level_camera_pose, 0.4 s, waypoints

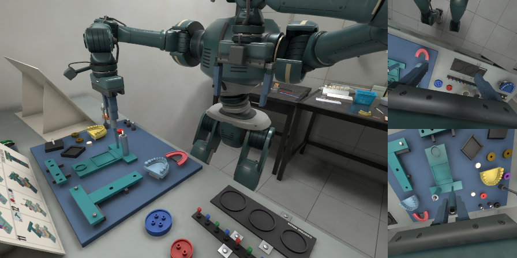R -246 246 563, 0 100 0, -72 0 69, 19. L 114 144 466, 0 100 0, 80 0 -60, 110. Base. Camera 1249, 1 46 89, 100 -3 0
R438562391500600500428500569019 L529536367500600500580500440110 B500500500

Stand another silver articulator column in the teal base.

R438568391500600500428500569000
